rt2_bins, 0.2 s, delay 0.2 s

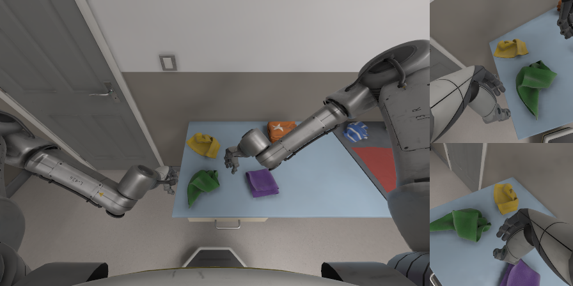R 494 -76 918, -29 3 -96, 91 32 -26, 27, tips 15 29 134, 25 73 135, 6 73 135, -11 73 131. L 413 181 906, -12 -16 -98, -99 -10 14, 42, tips 14 -22 134, 25 -80 136, 7 -79 135, -11 -80 131. Base. Head 0 48. Camera 135 0 1498, 67 0 -75, 0 -100 0

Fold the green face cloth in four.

0 137 148 121 128 135 132 187 128 128 128 128 128 128 128 128 128 128 128 128 122 123 119 125 129 153 152 128 128 128 128 128 128 128 128 128 128 128 128 128 128 128 128 128
